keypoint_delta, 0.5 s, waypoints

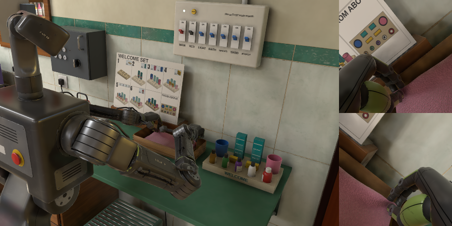R 138 650 1224, 20 88 43, 37 -47 80, 0, tips 17 42 122, 23 58 125, 5 55 124, -10 43 56, -22 42 51. L -36 650 1333, 29 88 37, -56 47 -68, 0, tips 17 -43 122, 25 -58 126, 8 -58 126, -10 -43 56, -22 -42 51. Base. Camera 1559, 2 39 92, 100 -4 0

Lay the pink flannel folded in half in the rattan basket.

R500497500506496507505495507t502522489i498487495m500490495r500500500l501499500 L500497500507493510502496504t502478489i497515494m497513493r500500500l501501500 B500500500
